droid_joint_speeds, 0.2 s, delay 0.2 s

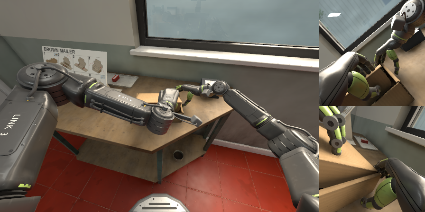R joints 60 40 -55 80 100 -46 -18, 598 -108 41, 4 50 -87, 71 59 38, 68, tips 15 5 124, 21 89 126, 4 88 125, -12 89 122, -27 90 109. L joints 101 14 -106 119 22 -83 106, 490 -65 111, 53 -14 -84, -81 21 -55, 39, tips 15 -20 124, 21 -74 125, 4 -73 125, -13 -70 122, -27 -72 110. Torso joints 268. Base. Head 0 44. Camera 104 -1 461, 72 0 -69, 0 -100 0

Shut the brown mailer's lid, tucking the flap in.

[0.02, 0.01, 0.00, 0.01, 0.00, -0.01, 0.02, 0.30, 0.000, 0.000, 0.000, 0.000, 0.000, 0.000, 0.000, 0.000, 0.000, 0.000, 0.000, 0.000, 0.000, 0.000, 0.000, 0.16, -0.04, 0.12, -0.39, 0.93, 0.33, -0.46, 0.64, 0.000, 0.006, 0.000, 0.000, -0.008, 0.000, 0.000, -0.006, 0.000, 0.000, -0.007, 0.000, 0.000, -0.008, 0.000, -0.010, 0.000, 0.000, 0.00, 0.00, 0.00]
